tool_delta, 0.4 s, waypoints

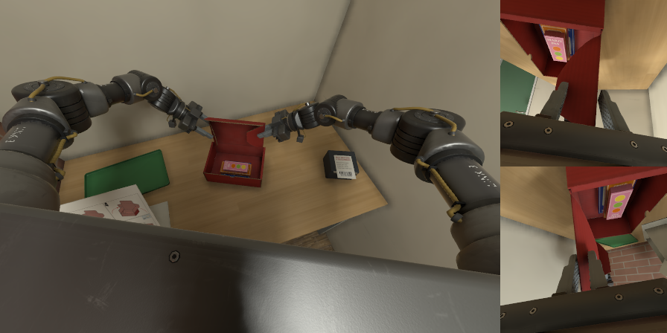R 44 595 496, -79 60 14, -13 7 -99, 16. L -158 596 511, 73 68 -10, 20 -7 98, 48. Base. Head 8 60. Camera 1565, 0 87 50, 100 0 0

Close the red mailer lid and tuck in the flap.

R500492503501500501490 L502501500500499500499 B500500500
